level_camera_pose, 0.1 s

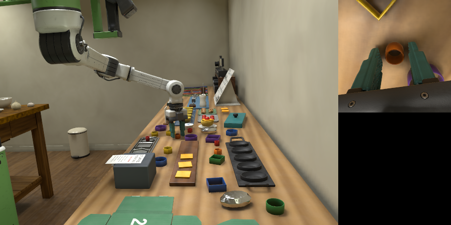R 18 364 1273, 0 100 0, 92 0 39, 41. Base. Camera 386, -1 20 98, 100 6 0
R505591568500600500592500539041 B500500500

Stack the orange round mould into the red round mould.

R505591568500600500592500539022
